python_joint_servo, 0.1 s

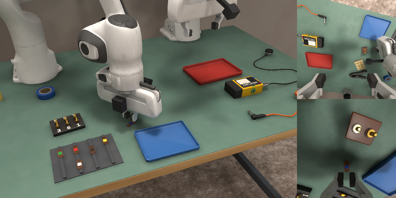R joints 13 26 5 138 -7 17 89, 523 -201 32, 1 0 -100, 90 43 0, 11. L joints 31 16 4 107 -1 57 36, 571 6 266, 0 0 -100, 0 -100 0, 80. Camera 1119 -487 529, -72 42 -56, 52 85 -2
right.servo_j([0.231, 0.451, 0.079, 2.400, -0.131, 0.290, 1.555])
right.gripper.move(0.011)
left.servo_j([0.547, 0.283, 0.064, 1.868, -0.022, 0.991, 0.620])
left.gripper.move(0.080)

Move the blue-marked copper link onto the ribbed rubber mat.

right.servo_j([0.238, 0.471, 0.074, 2.393, -0.134, 0.276, 1.559])
right.gripper.move(0.017)
